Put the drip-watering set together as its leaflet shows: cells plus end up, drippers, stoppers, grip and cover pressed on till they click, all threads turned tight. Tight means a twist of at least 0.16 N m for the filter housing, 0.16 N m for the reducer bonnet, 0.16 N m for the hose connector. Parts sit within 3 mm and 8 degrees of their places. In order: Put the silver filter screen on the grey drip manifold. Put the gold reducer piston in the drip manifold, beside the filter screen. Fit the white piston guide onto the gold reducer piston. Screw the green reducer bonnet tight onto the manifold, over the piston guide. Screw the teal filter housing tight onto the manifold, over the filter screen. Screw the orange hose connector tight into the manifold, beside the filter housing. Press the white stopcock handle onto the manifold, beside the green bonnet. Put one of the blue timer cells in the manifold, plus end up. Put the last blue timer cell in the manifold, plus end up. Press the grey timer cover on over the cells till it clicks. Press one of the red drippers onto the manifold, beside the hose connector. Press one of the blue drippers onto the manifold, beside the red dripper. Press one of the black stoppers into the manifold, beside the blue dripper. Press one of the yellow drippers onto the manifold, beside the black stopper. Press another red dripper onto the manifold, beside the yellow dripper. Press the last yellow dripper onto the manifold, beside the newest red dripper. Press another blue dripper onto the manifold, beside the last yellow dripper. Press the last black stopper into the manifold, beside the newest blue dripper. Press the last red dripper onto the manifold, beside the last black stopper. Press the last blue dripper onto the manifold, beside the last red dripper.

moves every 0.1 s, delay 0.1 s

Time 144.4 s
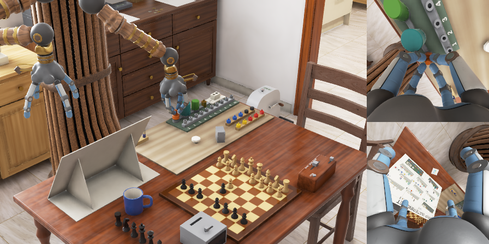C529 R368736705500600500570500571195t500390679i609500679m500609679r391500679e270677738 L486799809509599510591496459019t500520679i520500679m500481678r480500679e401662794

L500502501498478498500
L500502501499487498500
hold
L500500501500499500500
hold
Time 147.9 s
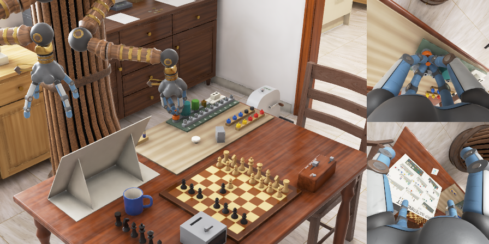C529 R368736705500600500570500571195t500390679i609500679m500609679r391500679e270677738 L485801809509599510455495589009t500514678i513500678m499485679r485500679e379716825

L502499502505553505500
L502499502505554505500t499481488i475502483r530497479
L501499501505550505500e509530527
L501499502504541504500
L501499502502531503500t499481488i474500483m500528481r529498480
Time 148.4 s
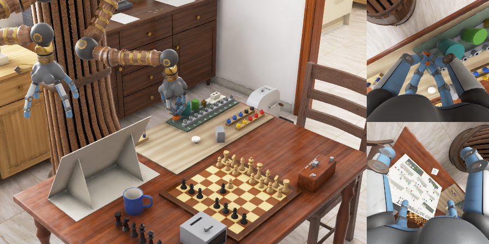C529 R368736705500600500570500571195t500390679i609500679m500609679r391500679e270677738 L485801809509599510548486587009t500514679i514501678m501485679r486499679e382733840

L501499502501520502500
L501499502501511501500
hold
L501499502500501500500t499483489i476500484m499526483r526499482
Lt499481488i473500482m499528481r528499480
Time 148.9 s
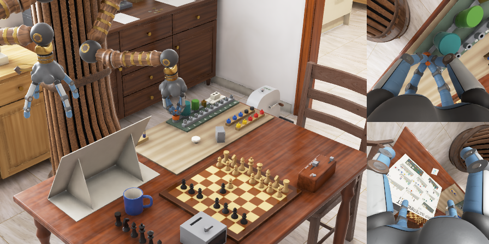C529 R368736705500600500570500571195t500390679i609500679m500609679r391500679e270677738 L485801810509599510570487570009t500514679i514501678m501485679r486499679e385740846

Lt499481488
Lt500489493i484500491m499517490r517499490
L500499501500499499500t500499499i498500499m500502499r502500499
L500499501500498499500t500501500i501500500m500499500r499500500
Lt500501500i501500500m500499500r499500500
L501499502500496500500t500501499i502500499m500498499r498500499e498495494
L501498502499492499500t500502499i502500499m500498499r498500499
